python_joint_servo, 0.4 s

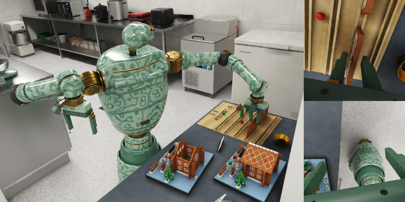R joints 152 80 -117 126 159 -131 144, 361 -361 322, 0 0 -100, -76 -65 0, 110. L joints 83 79 -87 88 113 -90 -33, 452 526 86, -1 1 -100, 94 35 0, 26. Torso joints 258. Base. Camera 1267 -449 871, -81 37 -47, 45 89 -9
right.servo_j([2.654, 1.391, -2.036, 2.201, 2.767, -2.286, 2.512])
right.gripper.move(0.110)
left.servo_j([1.448, 1.378, -1.515, 1.540, 1.976, -1.572, -0.580])
left.gripper.move(0.026)
torso.move(0.258)
base.move(0.000, 0.000, 0.000)

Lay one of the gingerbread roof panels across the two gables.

left.servo_j([1.433, 1.370, -1.518, 1.531, 1.963, -1.547, -0.590])
